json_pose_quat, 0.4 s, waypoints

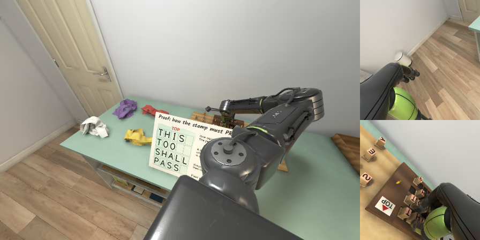R 96 -752 67, -20 -3 -98, 10 -99 1, 4, tips 15 32 124, 16 58 126, 7 45 63, -10 43 56, -22 42 51. L 525 267 374, 0 0 -100, -100 0 0, 96, tips 15 12 123, 21 -106 124, 4 -106 125, -13 -107 122, -28 -104 102. Base. Head -60 40. Camera 63 -76 616, 38 -66 -65, -87 -50 0
{"right": {"position": [0.096, -0.752, 0.067], "rotation": [0.009, 0.993, 0.051, -0.102], "gripper": 0.004, "thumb": [0.015, 0.032, 0.124], "index": [0.016, 0.058, 0.126], "middle": [0.007, 0.045, 0.063], "ring": [-0.010, 0.043, 0.056], "little": [-0.022, 0.042, 0.051]}, "left": {"position": [0.525, 0.267, 0.374], "rotation": [0.001, 0.707, -0.707, 0.000], "gripper": 0.096, "thumb": [0.015, 0.012, 0.123], "index": [0.021, -0.106, 0.124], "middle": [0.004, -0.106, 0.125], "ring": [-0.013, -0.107, 0.122], "little": [-0.028, -0.104, 0.102]}, "base": [0.000, 0.000, 0.000], "head": [-1.052, 0.701]}

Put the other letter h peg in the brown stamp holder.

{"right": {"position": [0.097, -0.752, 0.061], "gripper": 0.000, "thumb": [0.016, 0.044, 0.120], "index": [0.018, 0.046, 0.122], "middle": [0.007, 0.044, 0.063], "little": [-0.021, 0.041, 0.052]}, "left": {"position": [0.524, 0.267, 0.374], "rotation": [0.001, 0.707, -0.707, -0.001]}, "head": [-1.050, 0.700]}
